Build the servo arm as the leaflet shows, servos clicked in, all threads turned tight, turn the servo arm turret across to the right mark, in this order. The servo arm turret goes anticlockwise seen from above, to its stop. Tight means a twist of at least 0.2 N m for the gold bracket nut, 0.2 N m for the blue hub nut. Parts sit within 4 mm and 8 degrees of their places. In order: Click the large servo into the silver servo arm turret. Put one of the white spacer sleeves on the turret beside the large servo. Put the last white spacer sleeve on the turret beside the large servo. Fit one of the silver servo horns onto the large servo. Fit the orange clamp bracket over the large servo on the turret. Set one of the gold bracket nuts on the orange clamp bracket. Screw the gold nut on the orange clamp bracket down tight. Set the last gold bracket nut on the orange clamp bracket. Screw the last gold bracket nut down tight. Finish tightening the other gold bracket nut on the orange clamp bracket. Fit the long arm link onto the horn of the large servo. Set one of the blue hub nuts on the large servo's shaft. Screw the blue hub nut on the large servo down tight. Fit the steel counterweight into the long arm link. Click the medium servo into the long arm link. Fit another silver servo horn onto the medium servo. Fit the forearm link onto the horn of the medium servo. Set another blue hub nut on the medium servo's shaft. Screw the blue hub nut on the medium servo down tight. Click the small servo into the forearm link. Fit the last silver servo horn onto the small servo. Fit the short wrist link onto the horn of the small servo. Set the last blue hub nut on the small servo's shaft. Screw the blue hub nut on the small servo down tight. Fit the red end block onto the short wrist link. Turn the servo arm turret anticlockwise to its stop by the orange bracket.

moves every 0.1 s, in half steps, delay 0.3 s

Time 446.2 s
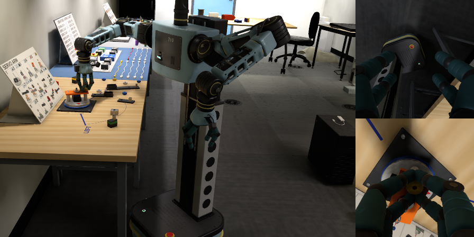C522 R390643699500600500568500427000t519496630i519505631m481505631r481496631e434573760 L526633534495598517404500472054t519535631i519465631m481465631r481535631e583542563

R502500501500590500500
R502500501500554500500
hold
Rt499523485i500466474m500466474r500534474
Rt500518489i500472481m500472481r500527481
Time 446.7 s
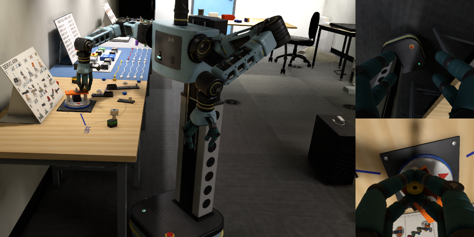C522 R390643699500600501478501402000t519496630i519505631m481505631r481496631e433573760 L526633534495598517404500472054t519535631i519465631m481465631r481535631e583542563

hold
Ri500473482m500473482r500527482
R501498503t499512493i500480488m500480488r500519488
R501496503499496502500t499500498i500496496m500496496r500504496
R502498501499472502500t500492501i500507500m500507500r500492500
R502500501500440500500t500492501i500509501m500508501r500491501
R500500500500404500500m500507501e502504501
R500500500500376500500
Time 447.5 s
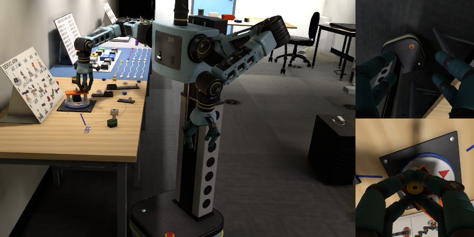C522 R390643699500600500473500404000t519494630i519505631m481506631r481495630e433573760 L526633534495598517404500472054t519535631i519465631m481465631r481535631e583542563

R500500500500360500500i500502500
R502500501500352500500
R502500501500350500500
R502498501500350500500e501502498
R502498501500350500500
